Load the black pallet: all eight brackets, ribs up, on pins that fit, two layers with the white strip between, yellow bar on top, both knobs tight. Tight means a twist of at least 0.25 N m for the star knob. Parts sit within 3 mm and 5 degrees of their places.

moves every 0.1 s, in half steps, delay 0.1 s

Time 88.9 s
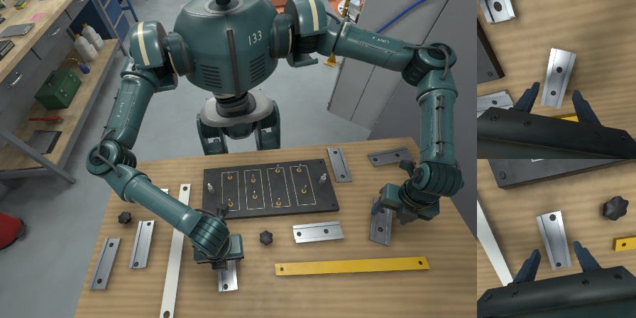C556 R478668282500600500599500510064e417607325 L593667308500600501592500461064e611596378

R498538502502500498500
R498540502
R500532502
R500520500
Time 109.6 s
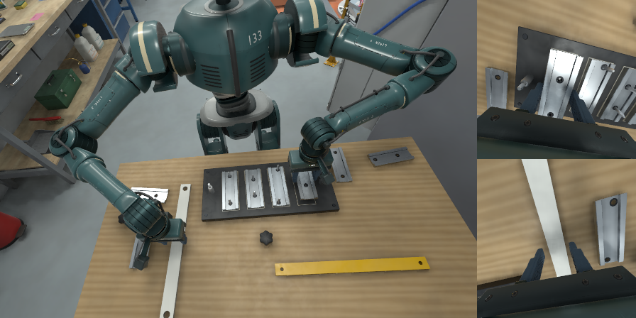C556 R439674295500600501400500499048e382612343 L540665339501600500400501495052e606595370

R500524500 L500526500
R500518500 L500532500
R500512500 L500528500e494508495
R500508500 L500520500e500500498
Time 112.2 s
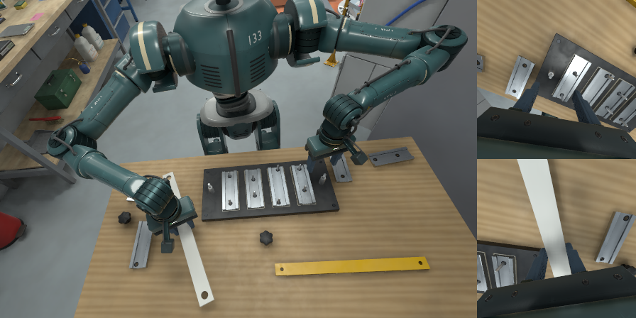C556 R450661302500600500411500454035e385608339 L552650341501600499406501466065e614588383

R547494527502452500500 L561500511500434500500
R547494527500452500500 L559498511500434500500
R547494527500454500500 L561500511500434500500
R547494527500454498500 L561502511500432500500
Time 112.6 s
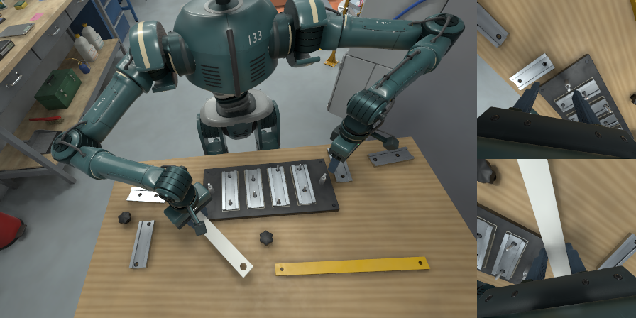C556 R460660308500600501433500426035e391608335 L565650344500600500433500426065e619588395

R547494529500452498500 L561502513500432500500
R547494529500452500500 L561500513500434500500
R547494527500452500500 L561498511500434500500
R547494527500452500500 L561500511502434498500
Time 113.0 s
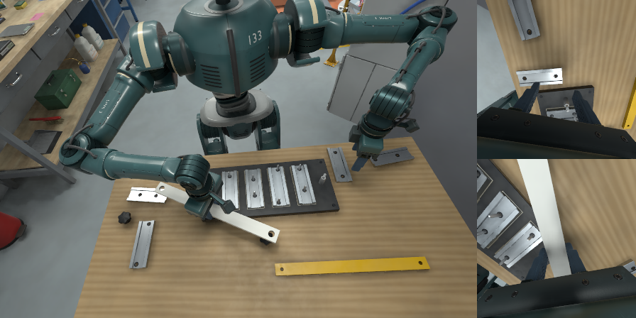C556 R470659314500600501464501407035e397608332 L578650346500600500477500403065e621589407

R547494527500452500500 L559500511502434498500
R553494532500460500500 L559500511500434500500
R564492537500470500500 L561500511500434500500
R575490545500482500500 L559500511500438500500
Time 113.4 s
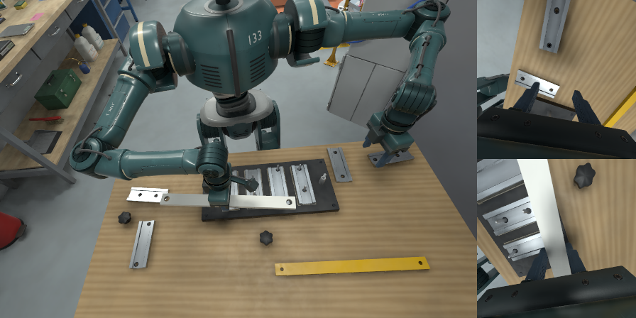C556 R482658321500600501500501400035e410608327 L593650349500600500532500405065e622589418

R585490550 L553500510500446500500
R585490550 L547500509500462500500
R575492547500500498500 L543500509
R562496537 L537500508
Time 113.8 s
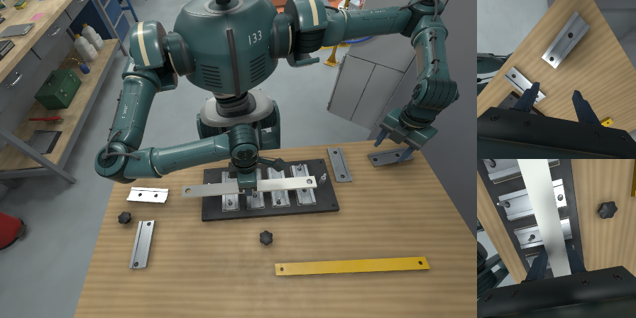C556 R498656331499600501505501400035e423609324 L603650351500600501561500421065e621589423

R547502527 L526500505500500498500
R532506520 L516500502
R517508512 L508500501
R507508505
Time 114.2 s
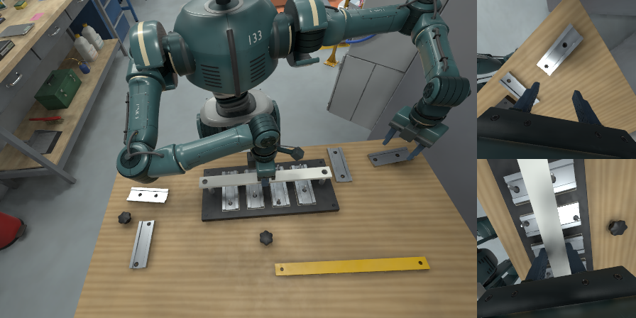C556 R508656337500600501505501400035e434610324 L609650352501600501562500422065e621589425

hold
R502502500 L500500500
R500500500
hold
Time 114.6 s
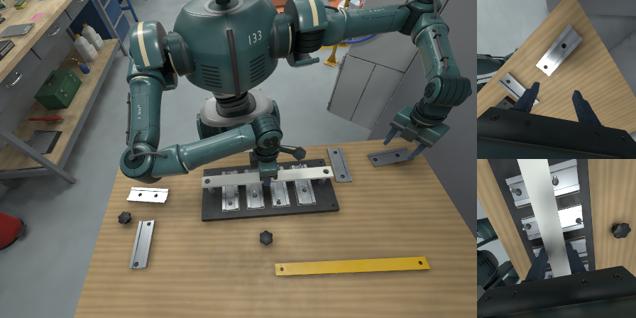C556 R509658338500600501505501400035e435611325 L609650352501600501562500422065e621589425

hold
R500502500
R502506498500498502500
R502520498
R500530500
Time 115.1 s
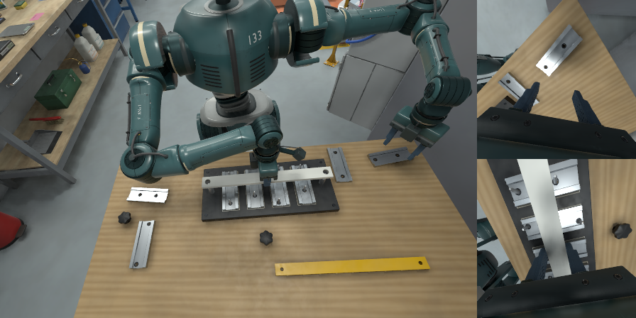C556 R509658338500600501506501400035e436611325 L609650352501600501562500422065e621589425

R498530500
R500520500
R500516500
R500516500
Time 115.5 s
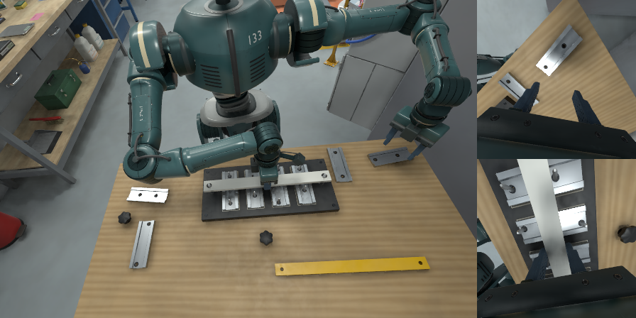C556 R509664338500600501506501400035e436613325 L609650352501600501562500422065e621589425

R500522500
R500524500
R500520502
R500512500
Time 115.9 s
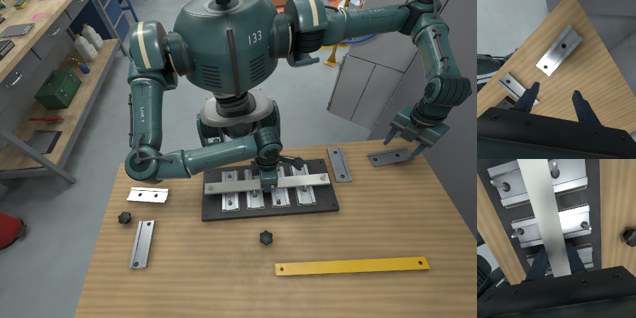C556 R510669338500600501506501400035e435615326 L609650352501600501562500422065e621589425

R500506500
hold
hold
R500500500
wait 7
R500500500500500500529
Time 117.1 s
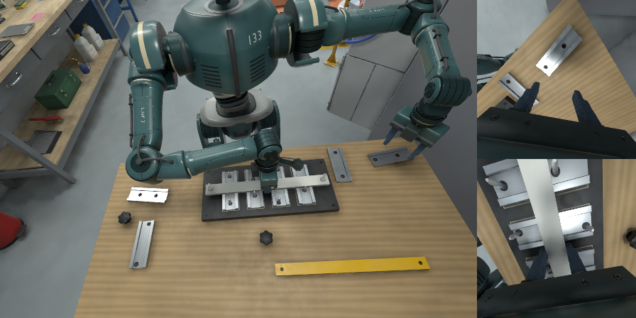C556 R510670338500600501506501400035e435616326 L609650352501600501562500422065e621589425

hold
hold
hold
hold
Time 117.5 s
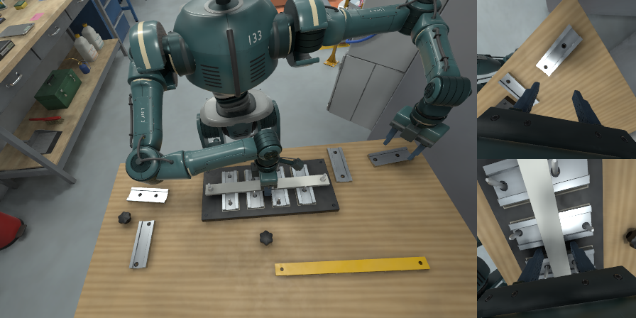C556 R510670338500600501506501400062e435616326 L609650352501600501562500422065e621589425

hold
R500496500 L498500502500498500500
R498482500 L483506504500488500500
R492466497500502500500 L465514508500472500500
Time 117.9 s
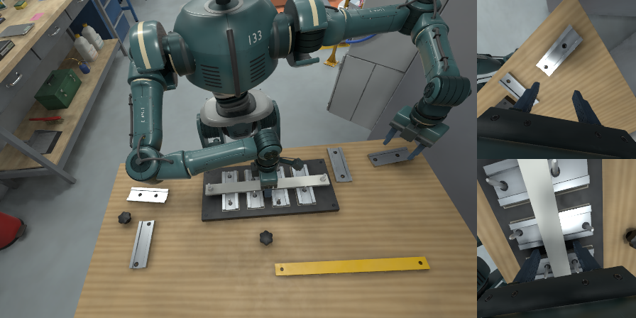C556 R510670338500600501506501400064e435616326 L609650353501600501564500423065e621589426

R467452486500512500500 L442524512500454500500
R441448473500524500500 L424532514500440500500
R415466464500538500500 L414536516500434500500
R402488459500546500500 L413536518500432500500
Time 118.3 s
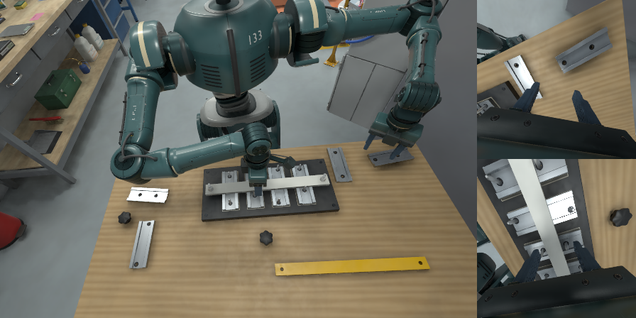C556 R501660334500600500493500400064e429612325 L595656355501600501587499450065e621590424

R398502456500550500500 L422534517500436502500
R398506454500550500500 L430532514500442502500
R398508454500550502500 L447530510500456500500
R398508456502548502500 L461526508500472500500
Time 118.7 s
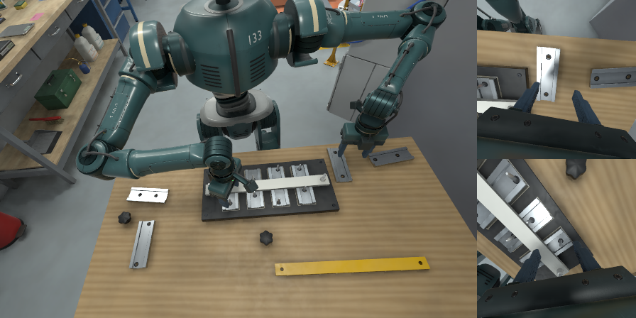C556 R479660324501600500458501409064e407611329 L579663358501600501600499492065e622591418

R398506456502548500500 L477522505500486502500
R396506456500550500500 L490518503
R397506454498550502500 L496512502500500500500
R396508456500550502500
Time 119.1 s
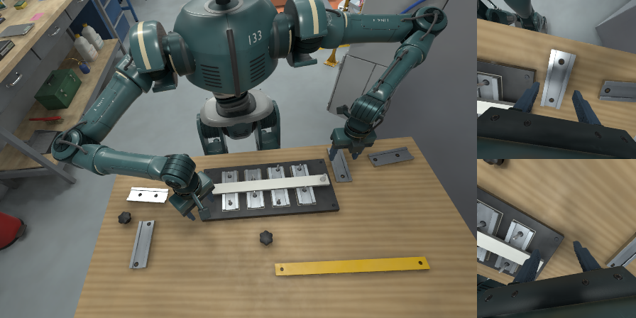C556 R454662313500600501425501434064e384609340 L575667359501600500600499501065e622593414

R398506454500548500500
R398506456500548500500
R398506456500548500500
R398508456500550500500
